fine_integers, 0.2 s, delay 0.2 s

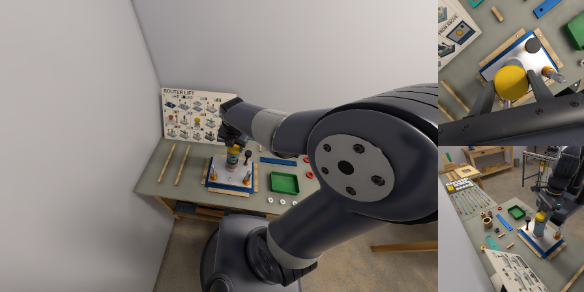R 405 158 210, 19 -8 -98, -36 -93 0, 56. Base. Head 9 52. Camera 15 165 707, 61 9 -79, 15 -99 0
40514,15796,21007,30349,-5573,3162,5646,0,0,0,1504,9073

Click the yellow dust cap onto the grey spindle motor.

40410,15783,18987,30362,-5572,3155,4700,-18,-13,-1,1483,9061
